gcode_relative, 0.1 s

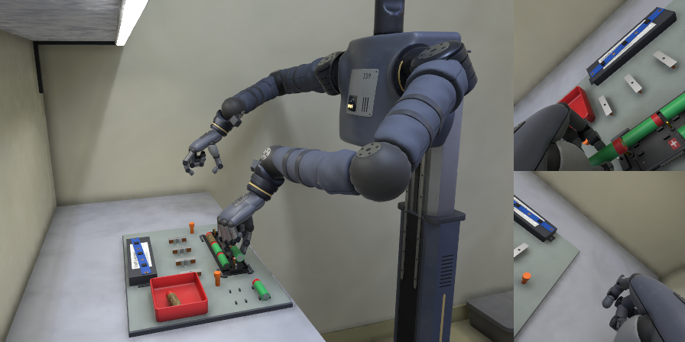R 460 -356 154, 0 0 -100, 100 -1 0, 37, tips 15 11 113, 15 83 114, 7 44 74, -10 40 66, -21 39 60. L 472 61 72, -4 4 -100, -100 0 4, 4, tips 15 -34 124, 16 -62 125, 7 -45 62, -10 -42 56, -22 -41 51. Base. Camera 716 955 477, -30 -92 -23, -95 31 -1

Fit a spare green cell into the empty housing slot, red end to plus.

T1 G91 G1 X0.0 Y0.0 Z0.0 A0.0 B0.0 C0.0 S37.6
T2 G91 G1 X-4.9 Y-13.9 Z-2.8 A0.2 B0.4 C0.1 S0.0
